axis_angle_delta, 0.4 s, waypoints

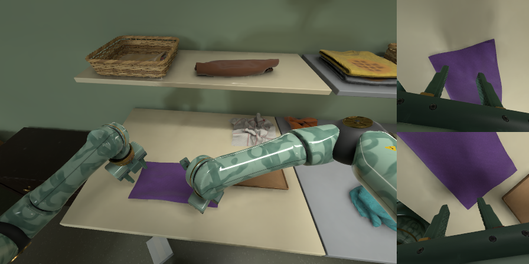R 339 4 897, 18 -1 -98, 87 -47 17, 52. L 397 253 903, 12 -2 -99, 87 -47 12, 52. Base. Head 6 46. Camera 137 8 1405, 69 7 -72, 10 -99 0

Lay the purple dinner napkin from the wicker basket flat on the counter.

right position: -0.2 3.5 -0.1; rotation: 0.21 0.03 -0.98 19.7; gripper: 5.5
left position: 3.7 -3.1 0.1; rotation: 0.14 0.13 -0.98 19.9; gripper: 5.8
base: 0.0 0.0 0.0
